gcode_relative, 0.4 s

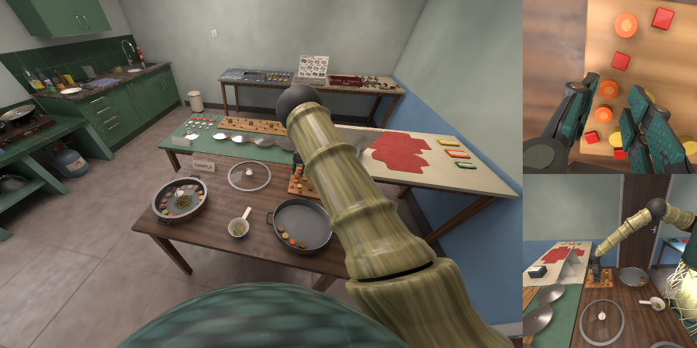R 908 -264 74, -1 0 -100, -46 -89 1, 36. Camera 133 -4 802, 72 -3 -69, -4 -100 0

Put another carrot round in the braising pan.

G91 G1 X0.5 Y-0.2 Z-27.2
